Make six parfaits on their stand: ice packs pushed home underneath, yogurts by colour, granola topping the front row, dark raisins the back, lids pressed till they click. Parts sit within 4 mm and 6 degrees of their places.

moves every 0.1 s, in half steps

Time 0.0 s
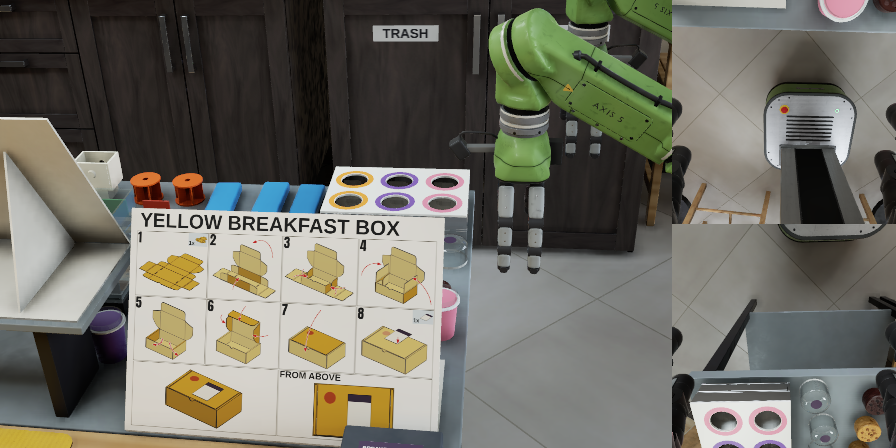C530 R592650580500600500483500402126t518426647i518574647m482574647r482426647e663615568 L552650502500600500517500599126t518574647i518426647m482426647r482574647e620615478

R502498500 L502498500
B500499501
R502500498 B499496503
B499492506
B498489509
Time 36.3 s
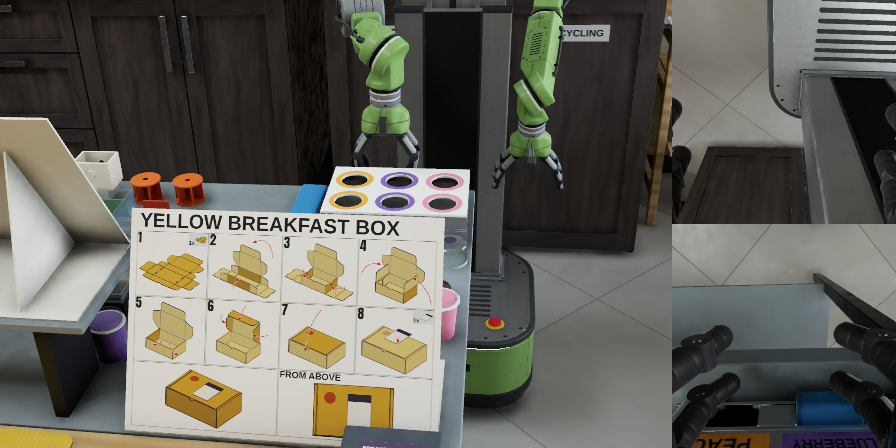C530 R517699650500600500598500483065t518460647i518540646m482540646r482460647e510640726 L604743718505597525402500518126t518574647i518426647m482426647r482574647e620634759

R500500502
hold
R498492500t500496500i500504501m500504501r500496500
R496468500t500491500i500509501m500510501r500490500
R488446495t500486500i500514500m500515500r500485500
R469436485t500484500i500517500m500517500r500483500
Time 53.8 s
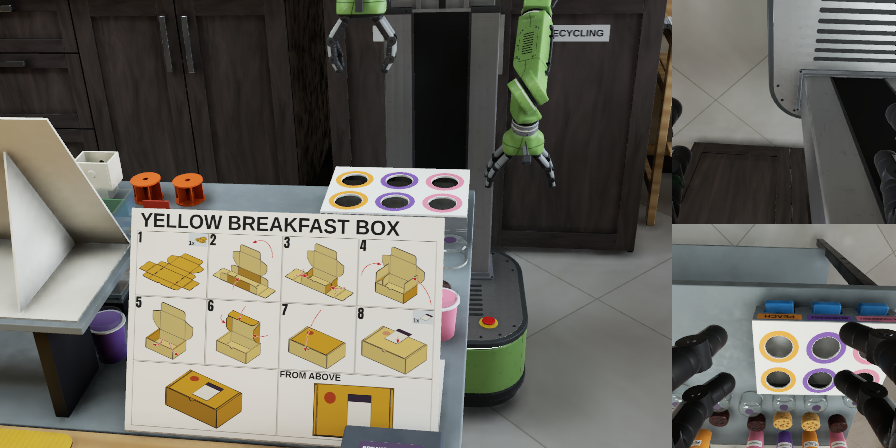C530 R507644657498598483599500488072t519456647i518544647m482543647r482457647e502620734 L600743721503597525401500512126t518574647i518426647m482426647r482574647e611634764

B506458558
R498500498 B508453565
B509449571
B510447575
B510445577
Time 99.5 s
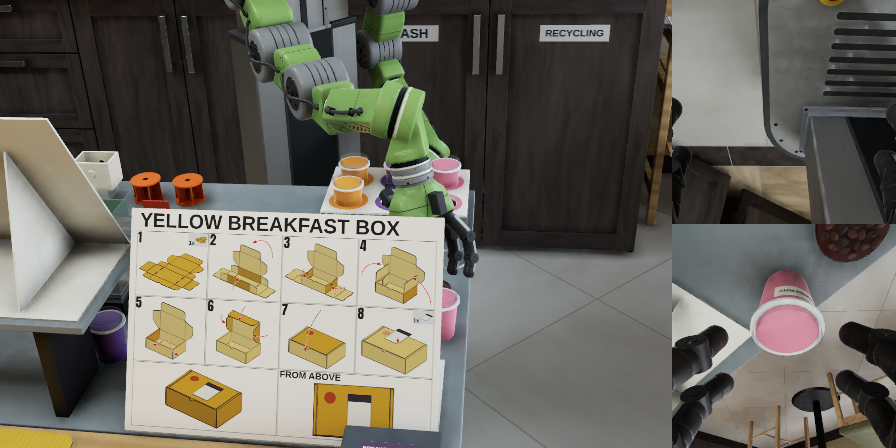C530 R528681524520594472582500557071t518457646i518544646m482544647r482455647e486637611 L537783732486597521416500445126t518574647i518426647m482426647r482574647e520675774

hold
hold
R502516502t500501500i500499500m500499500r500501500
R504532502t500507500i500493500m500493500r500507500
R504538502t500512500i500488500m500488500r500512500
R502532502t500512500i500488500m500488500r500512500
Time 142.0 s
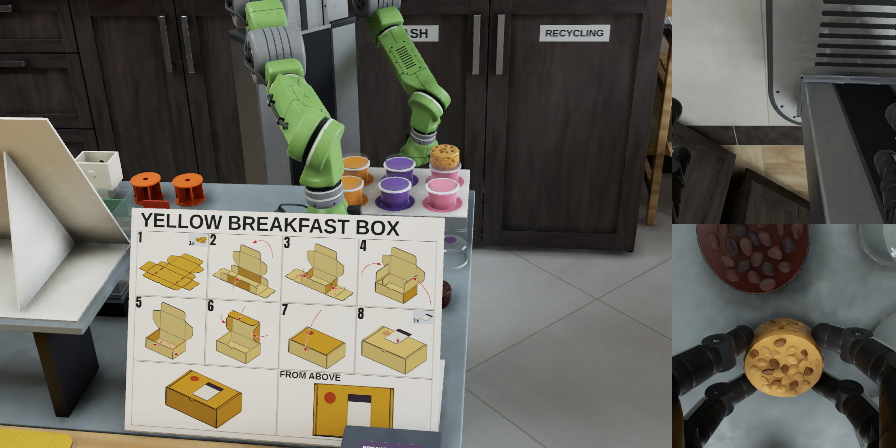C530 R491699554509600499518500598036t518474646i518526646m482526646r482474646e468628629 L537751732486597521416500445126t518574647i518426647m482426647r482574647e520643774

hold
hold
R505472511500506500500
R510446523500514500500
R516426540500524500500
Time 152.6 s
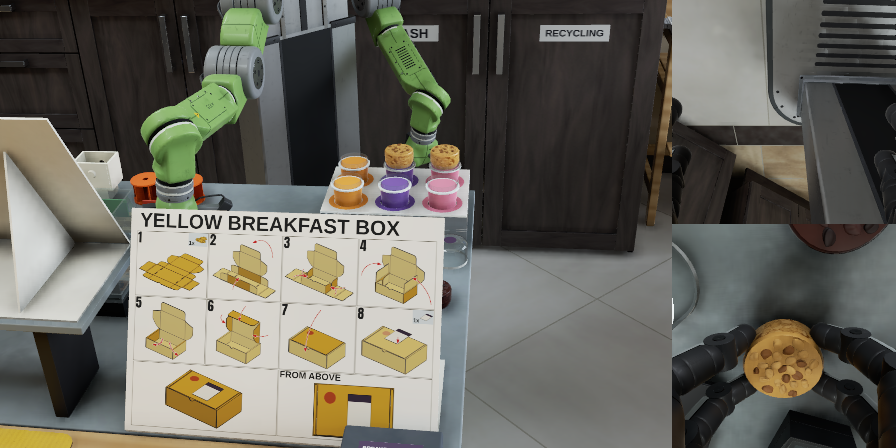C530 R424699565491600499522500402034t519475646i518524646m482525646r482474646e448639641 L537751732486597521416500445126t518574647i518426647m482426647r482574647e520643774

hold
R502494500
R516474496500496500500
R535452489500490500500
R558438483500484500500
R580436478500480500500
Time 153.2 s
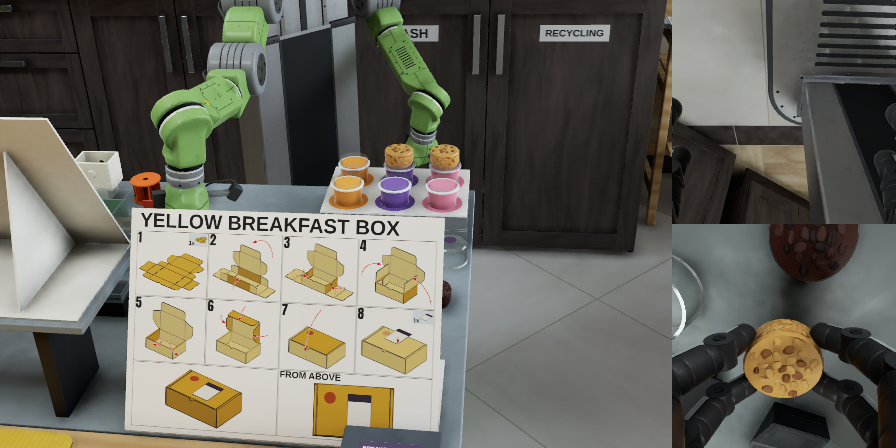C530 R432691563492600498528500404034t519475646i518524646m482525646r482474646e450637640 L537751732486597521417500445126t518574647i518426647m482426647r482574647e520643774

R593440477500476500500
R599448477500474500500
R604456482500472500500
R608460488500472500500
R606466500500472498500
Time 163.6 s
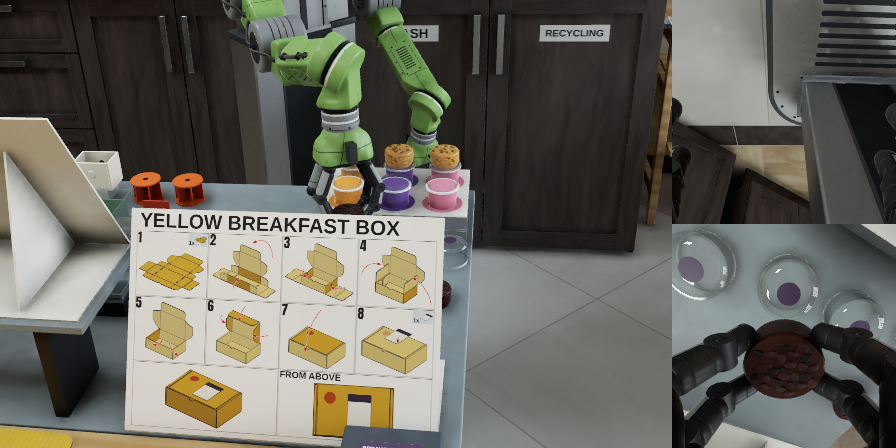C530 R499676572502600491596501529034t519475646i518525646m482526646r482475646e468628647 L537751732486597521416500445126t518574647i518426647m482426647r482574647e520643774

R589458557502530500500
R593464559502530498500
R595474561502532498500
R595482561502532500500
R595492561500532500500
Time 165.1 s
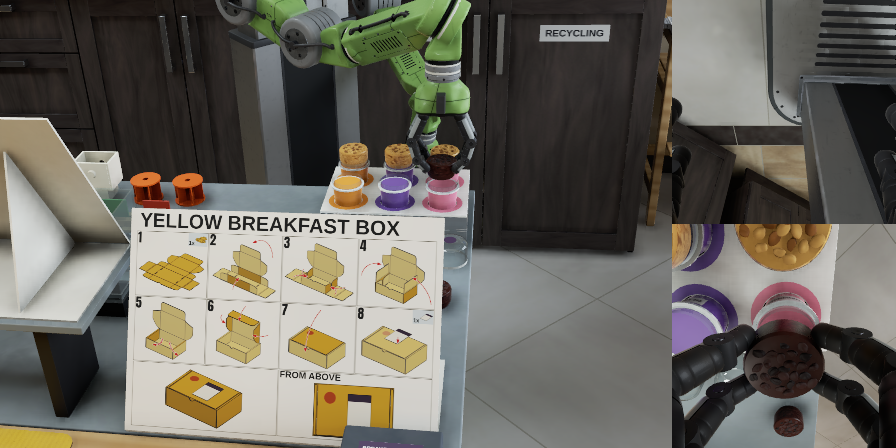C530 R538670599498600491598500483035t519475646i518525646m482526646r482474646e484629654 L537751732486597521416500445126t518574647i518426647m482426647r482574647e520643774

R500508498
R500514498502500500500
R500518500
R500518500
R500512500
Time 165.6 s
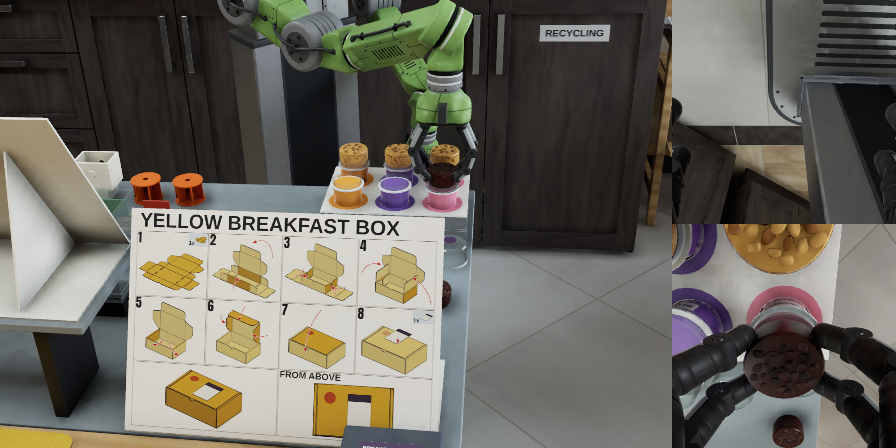C530 R539674598498600493598501483035t519475646i518525646m482526646r482474646e485630653 L537751732486597521416500445126t518574647i518426647m482426647r482574647e520643774

R498508502
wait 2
Ri501490497m501490497r501510497
Rt499506498i501490497m501490497r501510497
Ri501490497m501491497r501510497
R498500500i501491498m501491498r501510497
Ri501491498m501491498r501510497
Ri501491498m501491498r501510497
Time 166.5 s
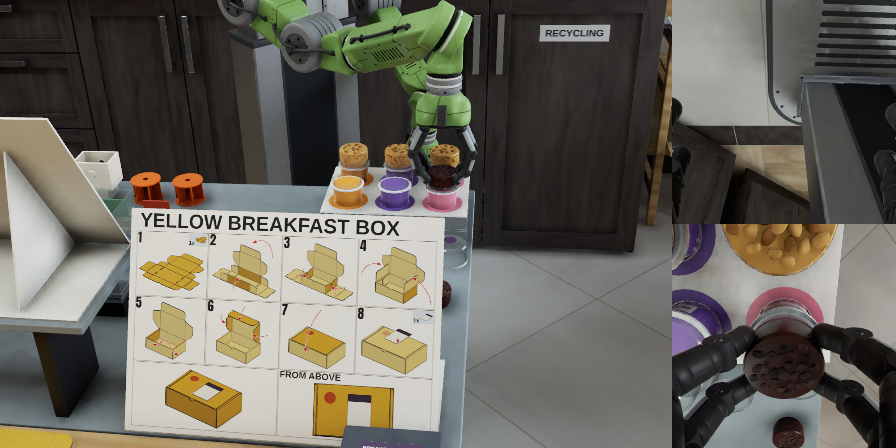C530 R539675598498600492598500483036t518474646i518526646m482526646r482474646e484631653 L537751732486597521416500445126t518574647i518426647m482426647r482574647e520643774

Ri501491498m501491498r501510498
Ri501491498m501490498r501510498
Rt500503499i501495499m501495499r501505499
R498502502t500501500i500499500m500499500r500500499
Rt500499500i500501500m500501500r500499500
Rt500498500i500502500m500502500r500499500
R498502500t500498500i500502500m500502500r500498500
Rt500497500i500503500m500503500r500497500
R500500500t500492500i500509500m500508500r500491500
Rt500489500i500511500m500511500r500489500
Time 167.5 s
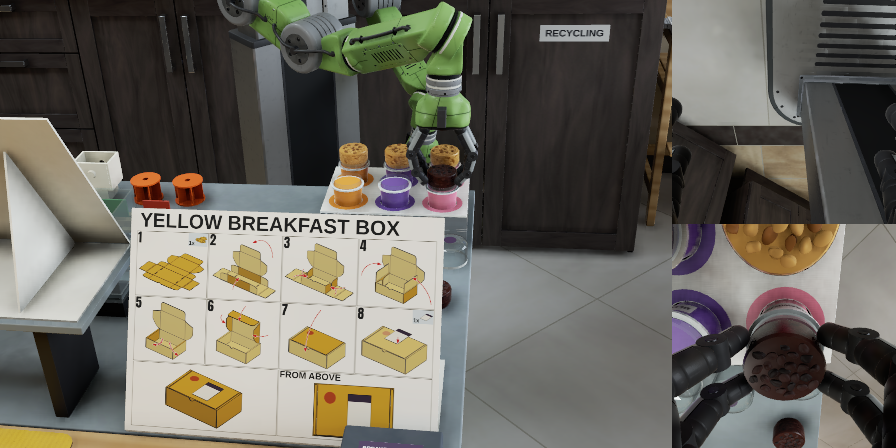C530 R539676598498600492598501483043t518471646i518529646m482530646r482470646e484631653 L537751732486597521416500445126t518574647i518426647m482426647r482574647e520643774

hold
hold
hold
R498474502
R496450502
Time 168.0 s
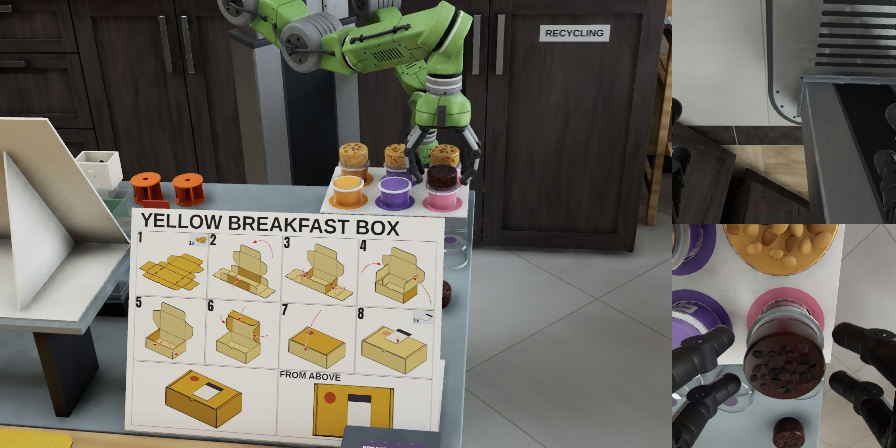C530 R539674598498600492598501483063t518461646i518539646m482540646r482461646e484630653 L537751732486597521416500445126t518574647i518426647m482426647r482574647e520643774

R490452497
R478468494500498500500
R449480483500492500500
R420490474500486500500
R403498469500484500500
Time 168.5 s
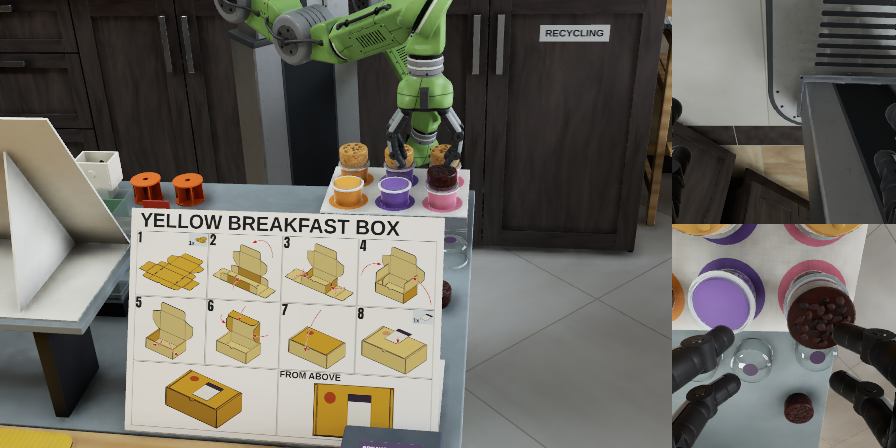C530 R528665594499600492599500488063t518461646i518539646m482540646r482461646e479627653 L537751732486597521416500445126t518574647i518426647m482426647r482574647e520643774

R397504466500484500500
R395508464500484502500
R397512464500484502500
R397516464500484502500e466500503
R397520466500484502500e468500501
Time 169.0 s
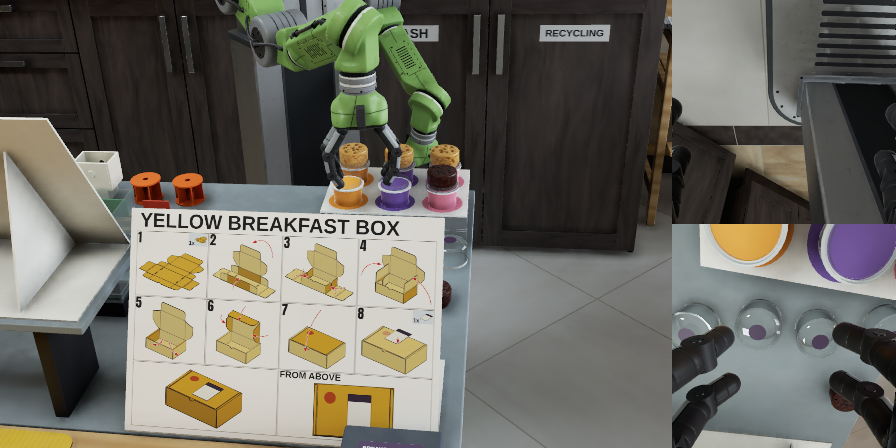C530 R501668584501600492600499504063t518461646i518539646m482540646r482461646e468628655 L537751732486597521417500445126t518574647i518426647m482426647r482574647e520643774

R399522466500484502500e472504499
R399526466498484502500e474508496
R401530466498484502500e475508492
R403534467500484502500e477506488
R405538467498484502500e477506484
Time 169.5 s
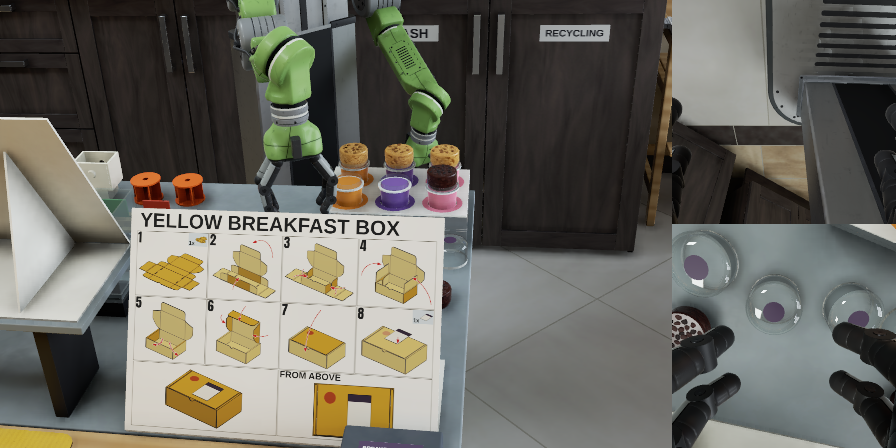C530 R473676574502600492598500519063t518461646i518539646m482540646r482461646e461630653 L537751732486597521417500445126t518574647i518426647m482426647r482574647e520643774

R405542469498484502500
R409548469498486502500
R414552470498486500500
R432546477498488500500
R451534483498494502500
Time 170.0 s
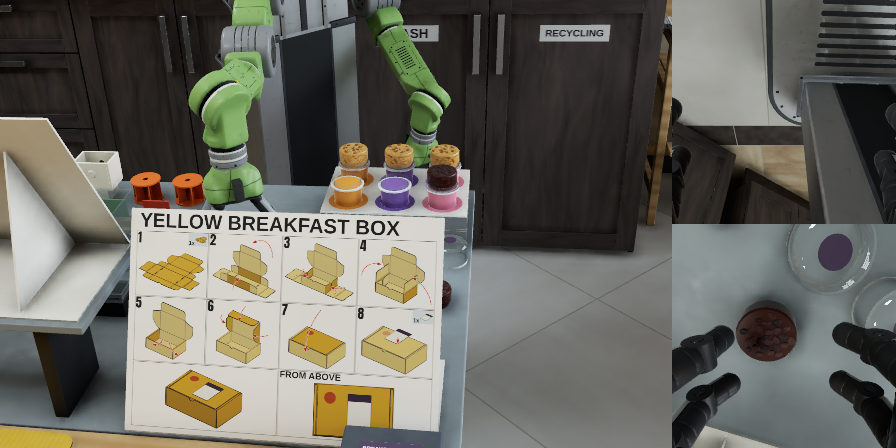C530 R450689565504600492594499533063t518461646i518539646m482540646r482461646e454632646 L537751732486597521417500445126t518574647i518426647m482426647r482574647e520643774

R477518492
R494506499
hold
hold
R502498502500498500500
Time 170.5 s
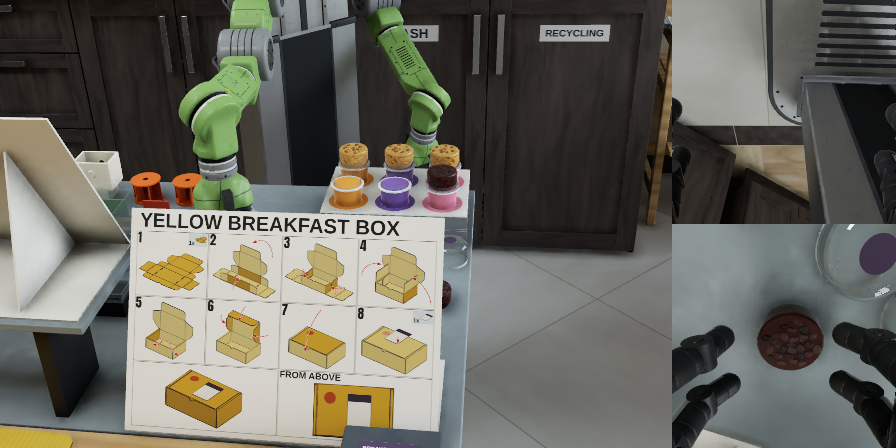C530 R447691564503600492594500533063t518461646i518539646m482540646r482461646e453633646 L537751732486597521416500445126t518574647i518426647m482426647r482574647e520643774

R502500500t500503500i500497500m500497500r500503500
R504514500500500500500t500508500i500492500m500492500r500508500
R508528501t500512500i500488500m500488500r500512500
R508534503t500511500i500488500m500488500r500512500
R504530502t500511500i500488500m500488500r500511500
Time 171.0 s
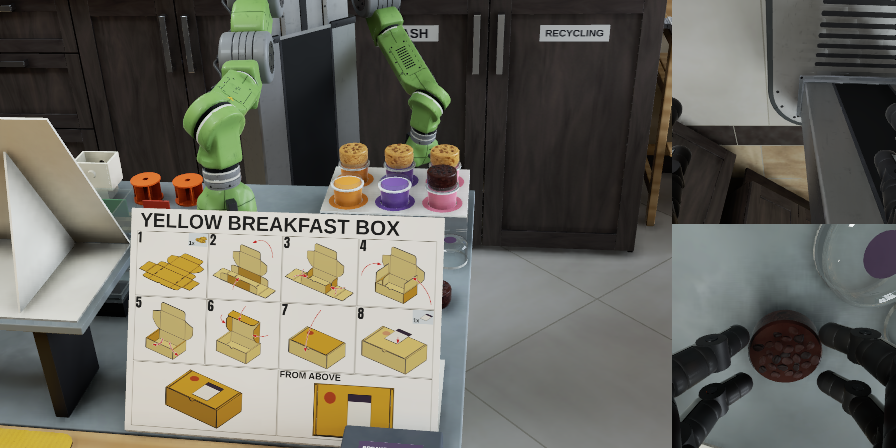C530 R448696564503600492594500534044t518471646i518531646m482531646r482469646e454634646 L537751732486597521416500445126t518574647i518426647m482426647r482574647e520643774

R502518502t500510500i500489500m500489500r500511500
Rt500502500i500496499m500495499r500505499
Rt500505497i500489496m500489496r500511496
Rt500509496i500484494m500483494r500516494
Ri500485495m500484495
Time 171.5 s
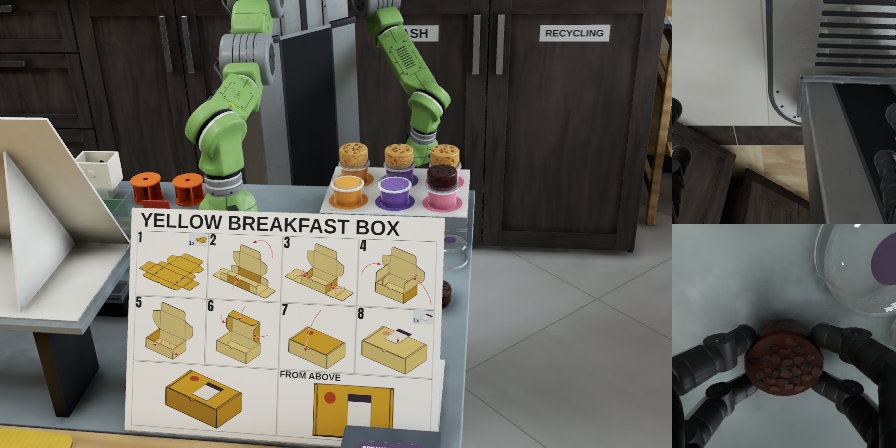C530 R449699564503600492594500534034t519475646i518525646m482526646r482474646e454635646 L537751732486597521416500445126t518574647i518426647m482426647r482574647e520643774

Ri500486496m500486496
hold
hold
R510478503500502500500
R524452506500504500500
R543434510500508500500
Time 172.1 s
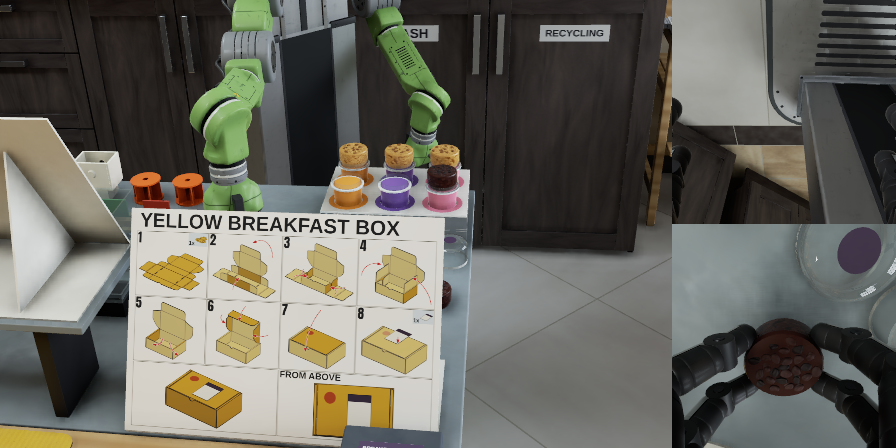C530 R452692565503600492595500532034t519475646i518525646m482526646r482474646e455634647 L537751732486597521416500445126t518574647i518426647m482426647r482574647e520643774

R561428516500512500500
R574430521500514500500
R582438526500516500500
R586450530502518500500
R589458535502518500500e523484516
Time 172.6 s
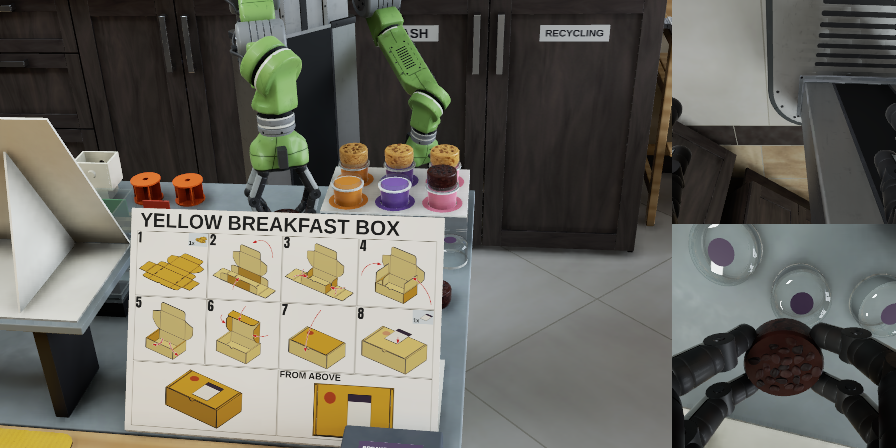C530 R470677571501600491598501519034t519475646i518525646m482526646r482474646e460631651 L537751732486597521416500445126t518574647i518426647m482426647r482574647e520643774

R591464539502518498500e522486520 Le500496496
R590468543500518498500
R590476549500518498500
R587480553502520498500
R587484557502520498500
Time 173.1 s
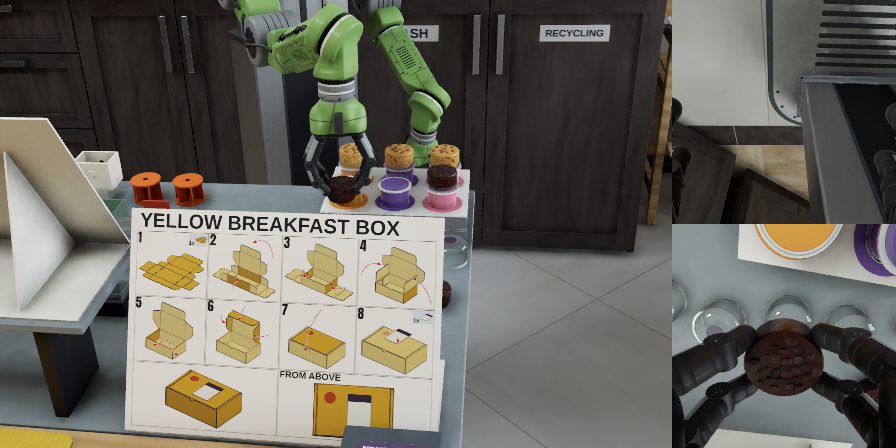C530 R497669585500600491600500500034t519475646i518525646m482526646r482474646e466629657 L537751732486597521416500445126t518574647i518426647m482426647r482574647e520643773

R585490560500518500500
R580496562500518500500
R574502563502518498500
R559506554502516498500
R541508538500512498500
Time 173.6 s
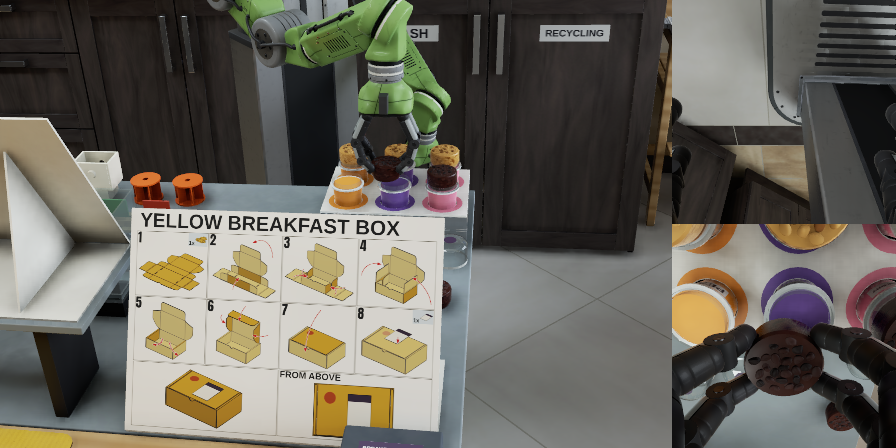C530 R516669601498600491599501484034t519475646i518525646m482526646r482474646e470631662 L537751732486597521416500445126t518574647i518426647m482426647r482574647e520643773

R522504520
hold
R500500502
hold
hold
R500506498502500500500
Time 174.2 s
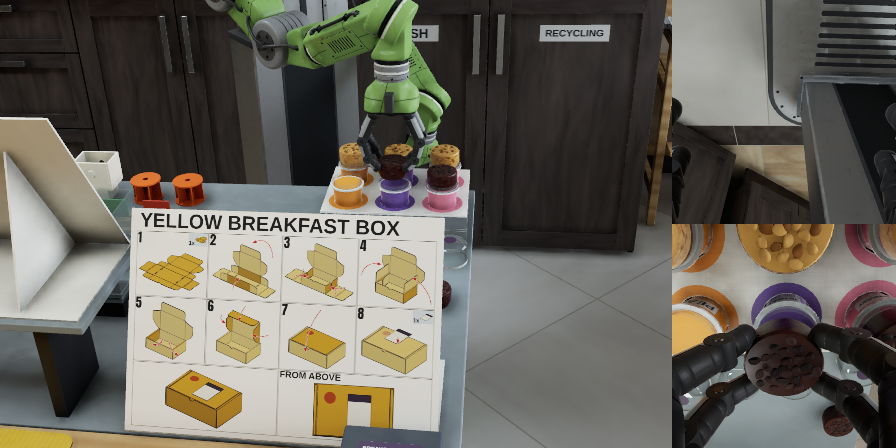C530 R517670603498600491598500482034t519475646i518525646m482526646r482474646e470632663 L537751732486597521416500445126t518574647i518426647m482426647r482574647e520643773

R504512498
R504520498
R500522500
R498514500
hold
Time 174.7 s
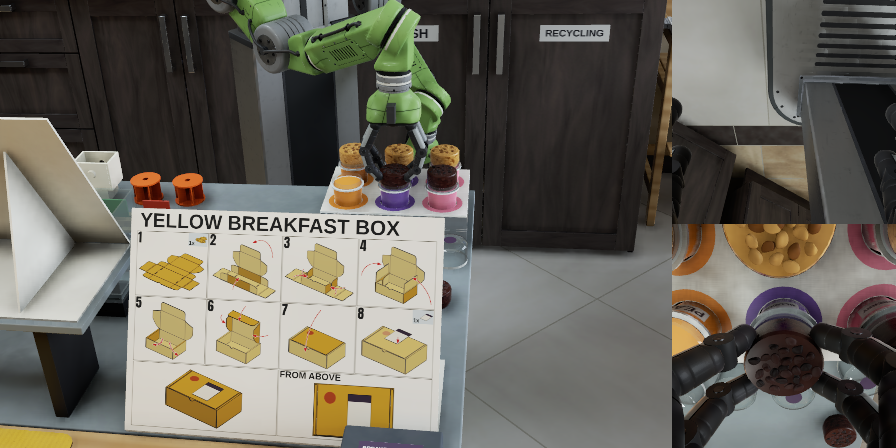C530 R518674602498600492598500482034t519475646i518525646m482526646r482474646e470634663 L537751732486597521416500445126t518574647i518426647m482426647r482574647e520643773

Ri501486496m501485496r501515496
hold
Rt499507498i501490497m501489497r501512497
Rt500502499i500496499m500496499r500504499
R500502502t500499500i500501500m500501500r500499500
Rt500499500i500501500m500501500r500499500
Rt500498500i500502500m500502500r500499500
R498502500t500498500i500502500m500502500r500498500
Rt500494500i500506500m500506500r500494500
Rt500489500i500511500m500511500r500489500
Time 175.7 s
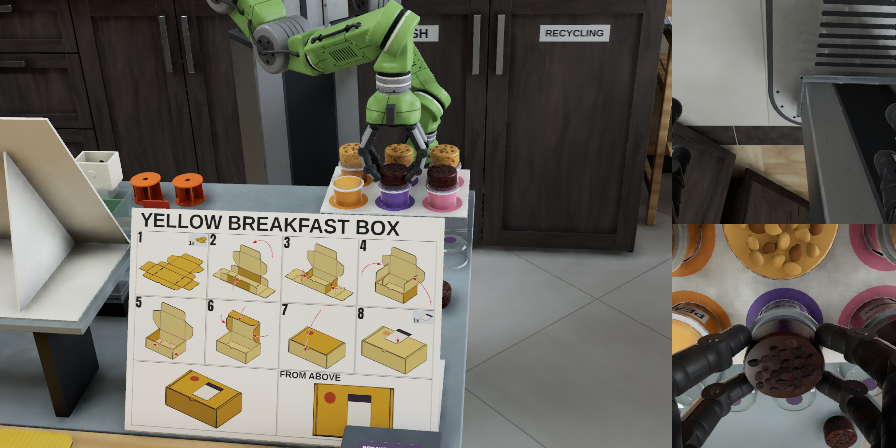C530 R518675602498600492598500482042t519471646i518529646m482530646r482470646e470634663 L537751732486597521416500445126t518574647i518426647m482426647r482574647e520643773

Rt500490500i500511500m500510500r500490500
hold
hold
R500476500t500498500
R500456498
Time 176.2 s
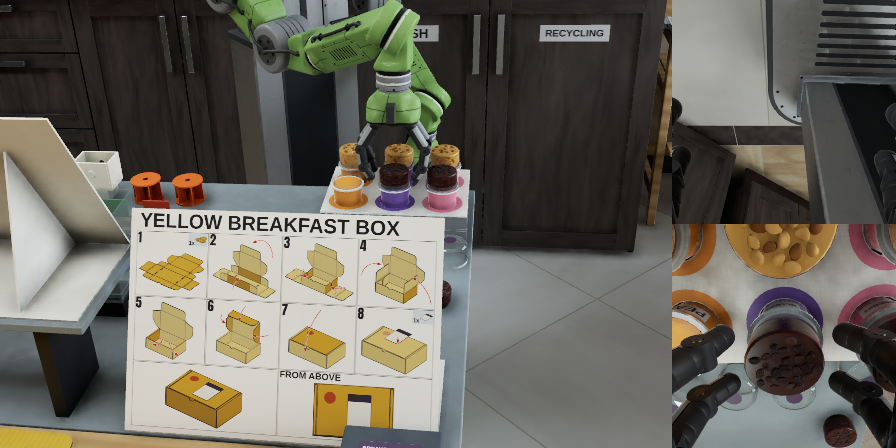C530 R518673602498600492598500482063t519461646i518539646m482539646r482461646e471633662 L537751732486597521416500445126t518574647i518426647m482426647r482574647e520643773

R501460490498496500500e507472491 Le500502500
R504474474498490500500
R509486445496482500500
R514496415492472499500
R515508401490468499500t500500501
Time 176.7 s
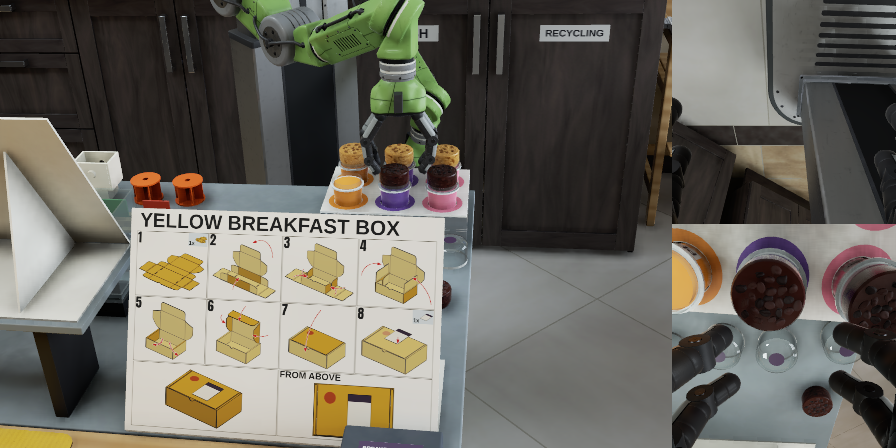C530 R520667590500599488600500496064t519460646i518540646m482539646r482460646e475628655 L537751732486597521416500445126t518574647i518426647m482426647r482574647e520643773

R516518397490466497500
R516528399488466497500
R515534403488468497500
R515542407488470497500
R513550411488470497500
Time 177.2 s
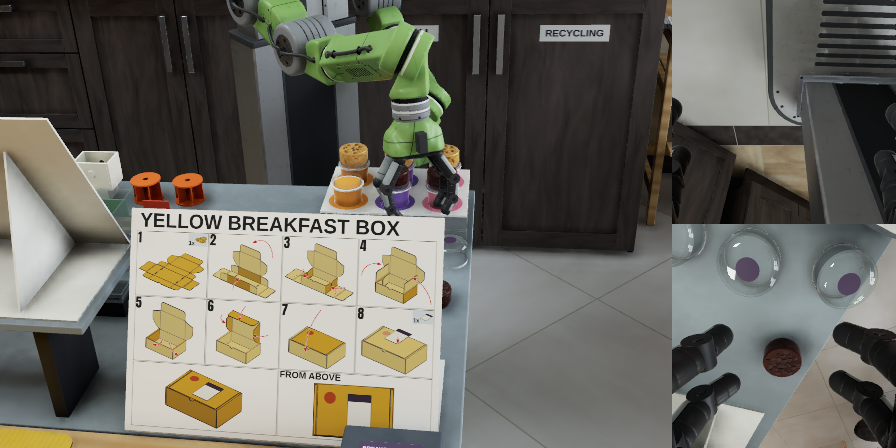C530 R526675563506598482597499526064t519460647i518540646m482539646r482460646e482627639 L537751732486597521416500445126t518574647i518426647m482426647r482574647e520643773

R512560417490472497500
R511564425490474497500
R508558442490480497500
R506544462492488497500
R504524484494494497500
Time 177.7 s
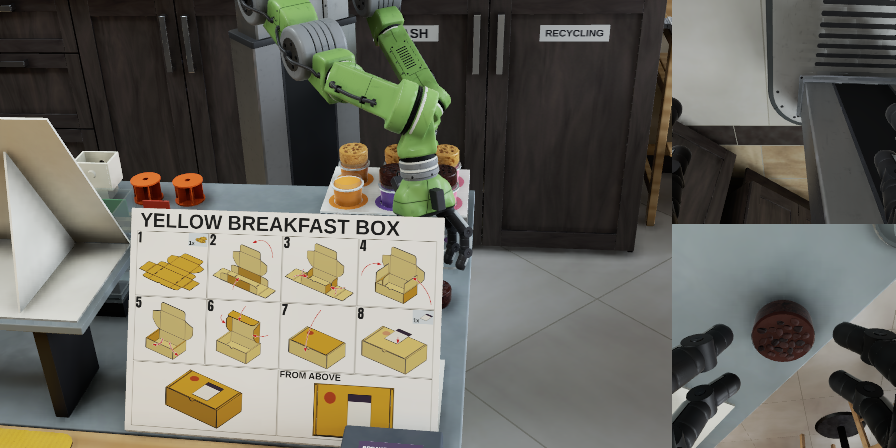C530 R529690545511597478589500545064t519460647i518540646m482539646r482460646e485625627 L537751732486597521416500445126t518574647i518426647m482426647r482574647e520643773

hold
hold
hold
R500516500500500500500t500503499i500497500m500497500r500503500
R500532498t500508499i500492500m500492500r500508500
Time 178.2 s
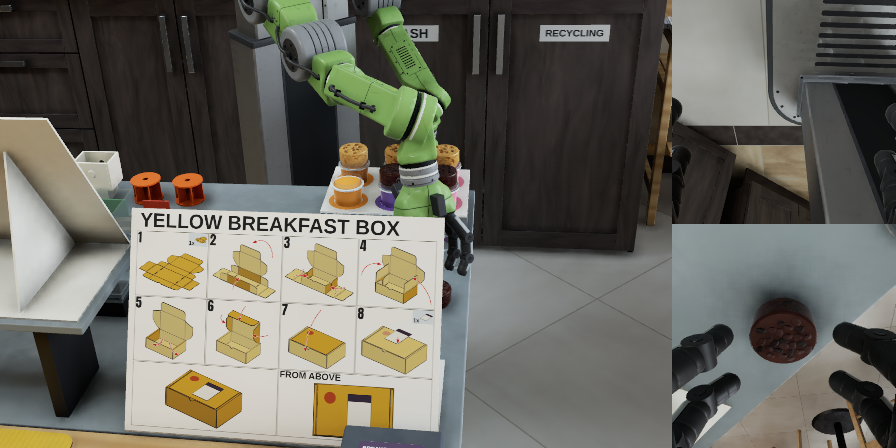C530 R529692544512596477589500546064t519460647i518540646m482539646r482460646e485626626 L537751732486597521416500445126t518574647i518426647m482426647r482574647e520643773

R500536498t500512500i500488500m500488500r500512500
R500530500t500511500i500488500m500488500r500512500
R498518502t500511500i500488500m500488500r500512500
Rt500508500
Rt500502499i500495498m500495498r500505498
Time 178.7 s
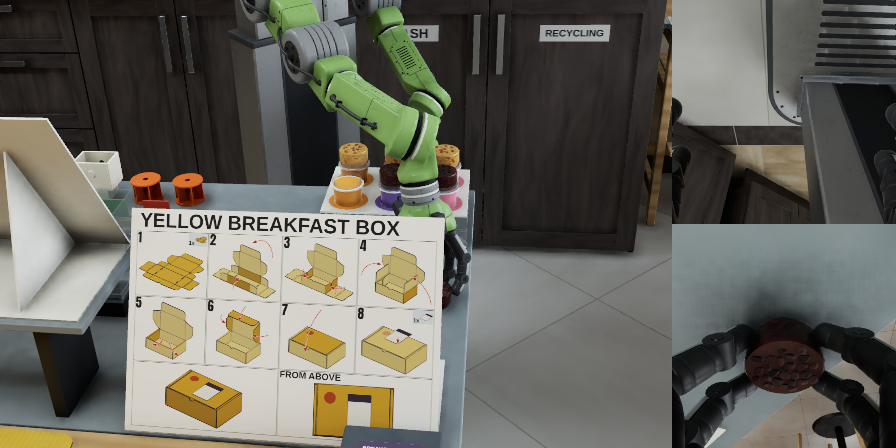C530 R529699544512597477589500546037t519474647i518527647m482527647r482473647e486626625 L537751732486597521416500445126t518574647i518426647m482426647r482574647e520643773

Rt499506497i500488496m500488496r500511496
Rt499510496i500484494m500484494r500516494
Rr500515495
Ri500486496
R500498502m500486496
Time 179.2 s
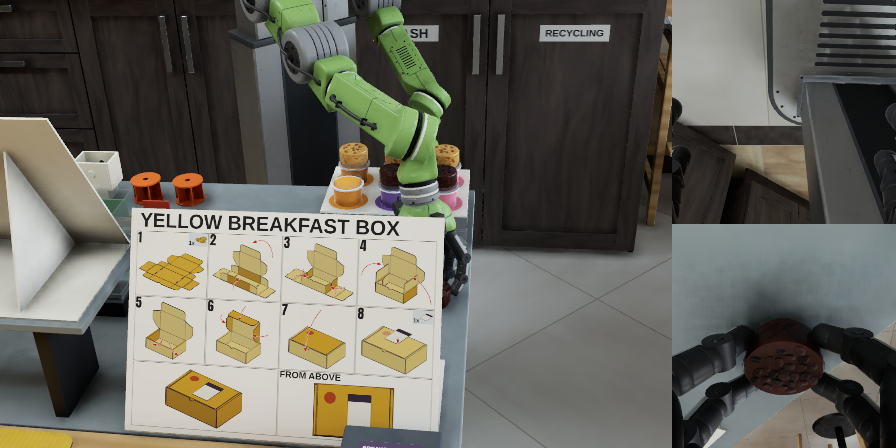C530 R529699544512597477589500546035t518474646i518525646m482525646r482474646e486626625 L537751732486597521416500445126t518574647i518426647m482426647r482574647e520643773

hold
hold
hold
R500496502
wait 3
R492480517500504500500
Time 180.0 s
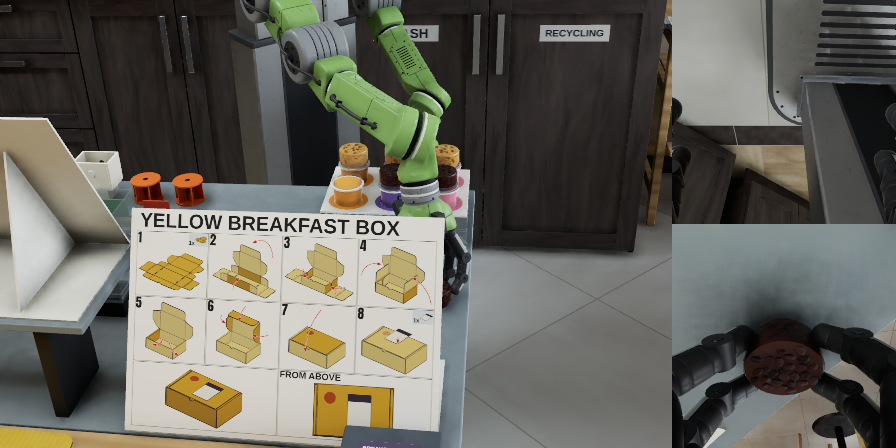C530 R529699544512597477589500546035t518474646i518525646m482525646r482474646e486626626 L537751732486597521416500445126t518574647i518426647m482426647r482574647e520643773

R482458536500510500500
R473442556500516500500
R467432567500520500500
R465430573500522500500e474512564 Le500502500
R465434575502522500500
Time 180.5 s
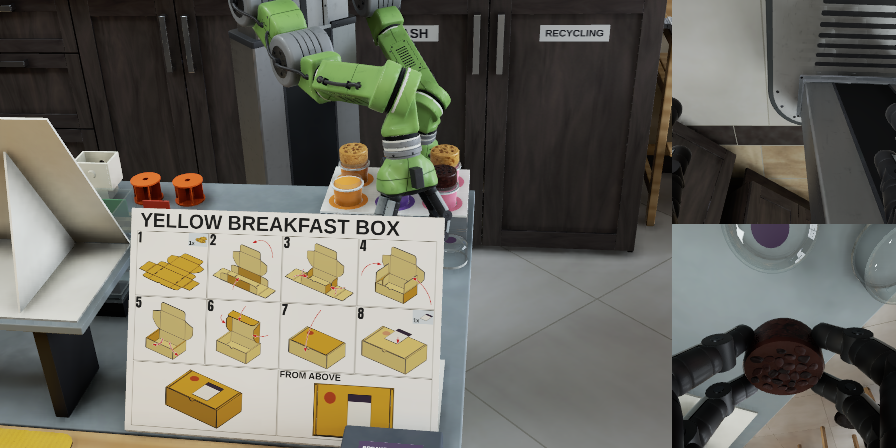C530 R522684558509596474595500532035t518474646i518525646m482525646r482474646e478633641 L537751732486597521417500445126t518574647i518426647m482426647r482574647e520643774

R462438579502522502500
R460442581502524502500
R460448585502526502500
R458454586502526500500
R455464590502526500500
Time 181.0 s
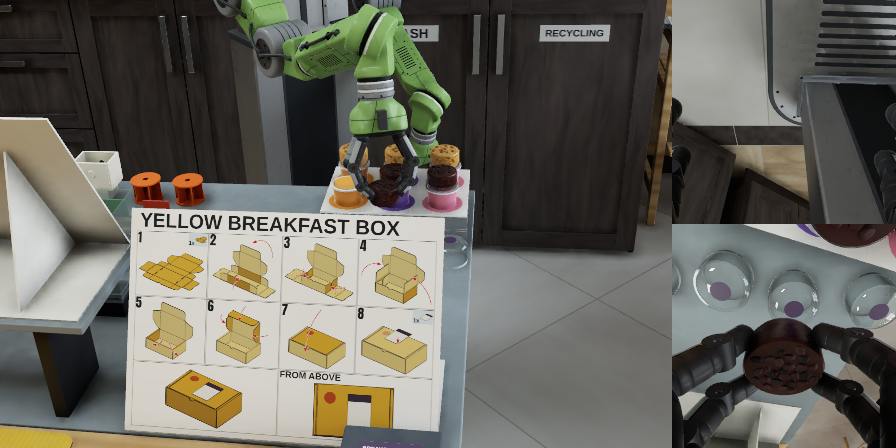C530 R510669580503596473599499510035t518474646i518525646m482525646r482474646e469634659 L537751732486597521417500445126t518574647i518426647m482426647r482574647e520643774

R455476592504528502500
R455494594504528502500
R455508590502528502500
R465518573502522502500
R475522550502516502500e470502541
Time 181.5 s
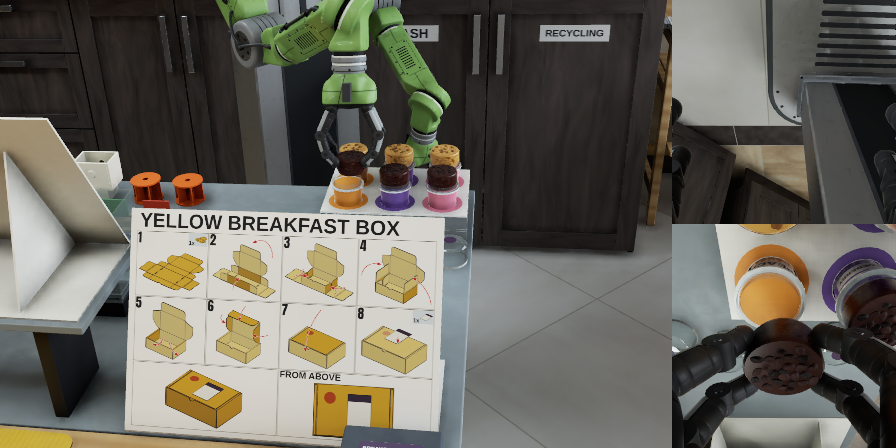C530 R498668603497596473599500486035t518474646i518525646m482525646r482474646e458636677 L537751732486597521417500445126t518574647i518426647m482426647r482574647e520643774

R487516527e484498523
R495506508502502500500e495498506
Re500500498
hold
hold
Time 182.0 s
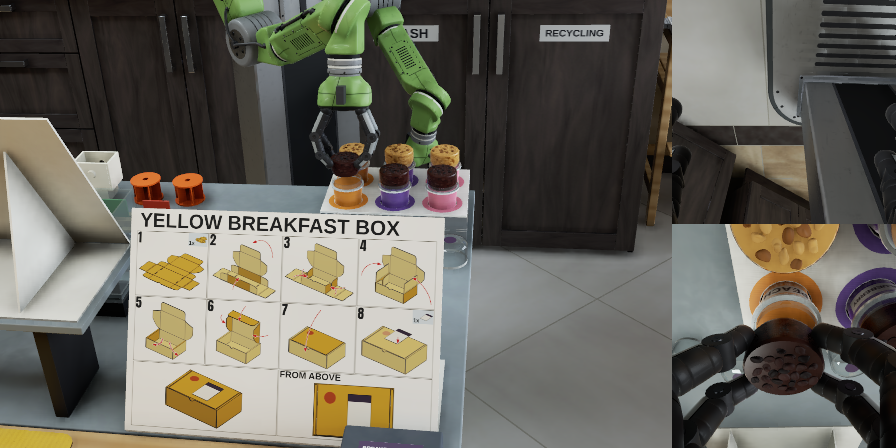C530 R497670606495597474598500483035t518474646i518525646m482525646r482474646e456636680 L537751732486597521416500445126t518574647i518426647m482426647r482574647e520643773

hold
hold
R500502500
hold
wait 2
R502506498502502500500
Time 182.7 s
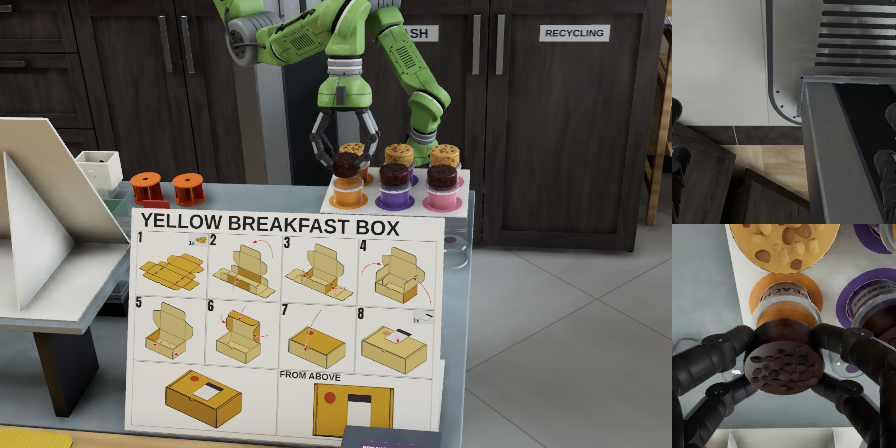C530 R497670606495597474598500483035t518474646i518525646m482525646r482474646e456636680 L537751732486597521416500445126t518574647i518426647m482426647r482574647e520643773

R503512494504502500500
R503520494
R502524498
R500516502
hold
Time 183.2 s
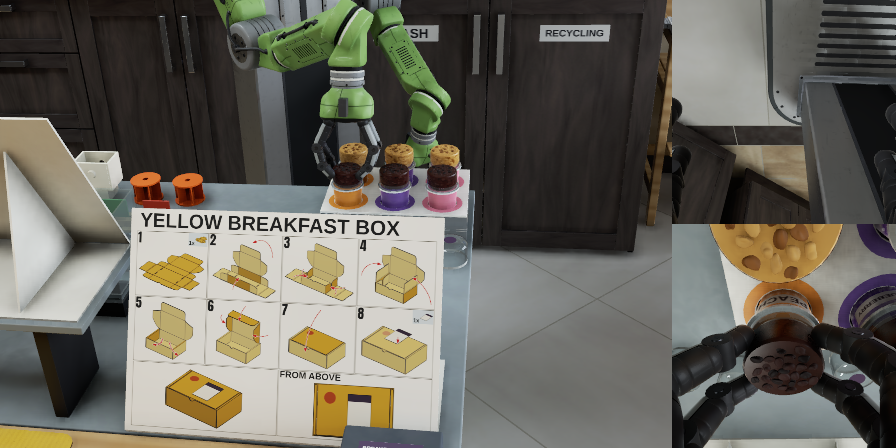C530 R497675606495597476598501482035t518474646i518525646m482525646r482474646e456638679 L537751732486597521416500445126t518574647i518426647m482426647r482574647e520643773

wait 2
R500500500t500507498i499490497m499489497r499511497
R500502500t500503499i500496499m500496499r500504499
Rt500499500i500501500m500501500r500499500
Rt500499500i500501500m500501500r500499500
Rt500498500i500502500m500502500r500499500
Rt500498500i500502500m500502500r500498500
Rt500494500i500506500m500506500r500494500
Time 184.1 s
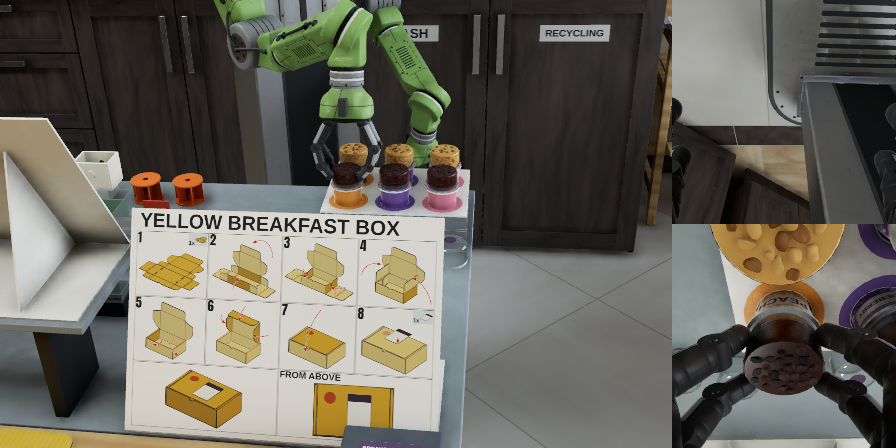C530 R497675606495597476598501482041t519471646i518528646m482528646r482472646e456638679 L537751732486597521416500445126t518574647i518426647m482426647r482574647e520643773

Rt500489500i500512500m500511500r500488500
Ri500510501
Rt500494501
Rm500503500
R500490500t500497501i500504500m500505501r500496501
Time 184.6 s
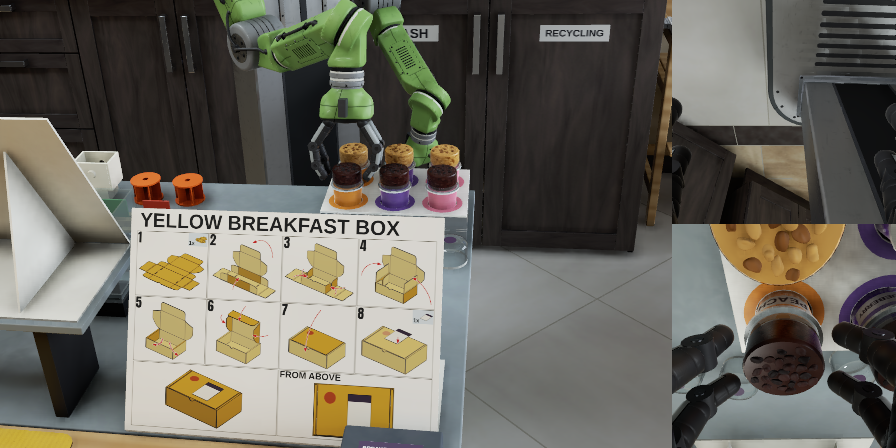C530 R497675606495597476598501482063t519460647i518539647m482539646r482460646e456638679 L537751732486597521416500445126t518574647i518426647m482426647r482574647e520643773

R500470500t500496500i500505500m500505501r500496501
R500456498500498500500
R503462494502494500500m500502500
R507472487502490500500
R512480475502480500500
